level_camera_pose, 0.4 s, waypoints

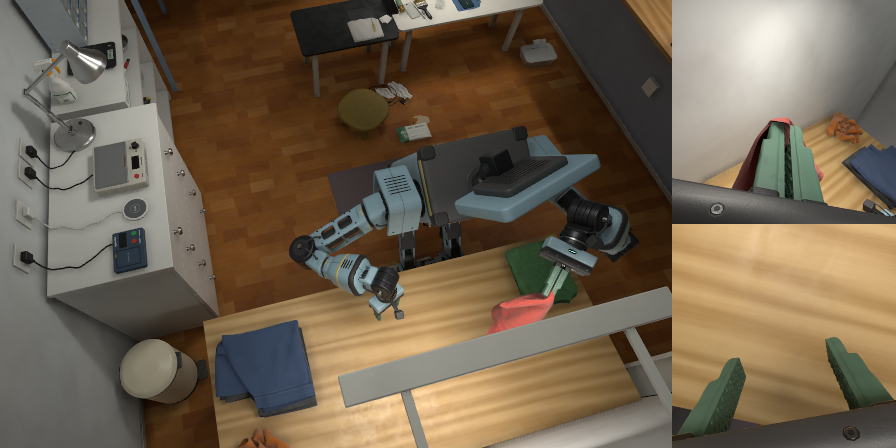R 165 1501 406, 12 98 -14, -78 0 -63, 69. L 496 1032 320, -48 32 -82, -87 0 50, 2. Base. Camera 2414, 0 90 44, 100 1 0
R541875352512598486422500437069 L624758330452532418413500550002 B500500500

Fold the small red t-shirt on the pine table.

L624757330452531418414500551000
